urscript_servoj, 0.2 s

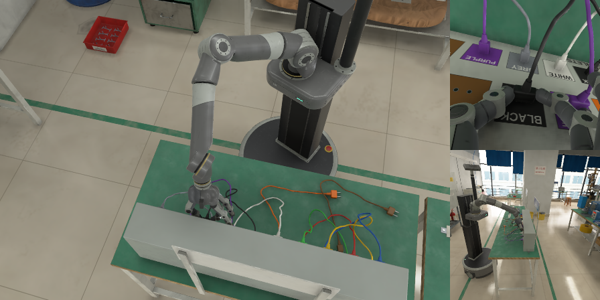R joints 31 62 56 84 -67 51 -104, 767 96 986, 28 22 -93, -59 81 2, 29, tips 0 -27 175, 30 96 175, 0 25 177, -30 94 176. Torso joints 843. Base. Camera 1091 555 2471, -35 -35 -87, -64 77 -5
servoj([0.5378, 1.0791, 0.9851, 1.4598, -1.1619, 0.8893, -1.8184])
rq_move(206)
set_thumb([0.000, -0.027, 0.175])
set_index([0.030, 0.096, 0.175])
set_middle([0.000, 0.025, 0.177])
set_ring([-0.030, 0.094, 0.176])
set_torso([0.843])
set_base([0.000, 0.000, 0.0000])

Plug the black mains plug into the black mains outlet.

servoj([0.5089, 1.0949, 0.9772, 1.4163, -1.1654, 0.8889, -1.8140])
rq_move(231)
set_thumb([0.000, 0.008, 0.158])
set_index([0.030, 0.094, 0.176])
set_middle([0.000, -0.029, 0.146])
set_base([0.000, 0.000, 0.0005])
